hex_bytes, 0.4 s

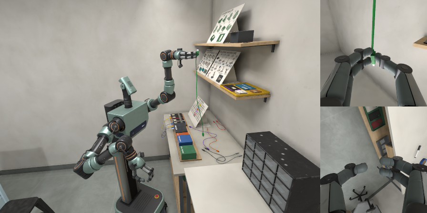R -122 670 680, 42 89 -20, 85 -46 -27, 21, tips 0 -20 130, 12 19 131, -12 18 130. L 208 80 1055, 72 -1 -70, 70 -3 72, 2, tips 0 9 145, 12 -10 146, -12 -10 147. Base. Camera 1800, -3 35 93, 100 8 0

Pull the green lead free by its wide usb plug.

6BD7BB7F984B7588EAD4A8008008008008008008008008007D250E850B3785380DFFF800800800800800800800800800800800800
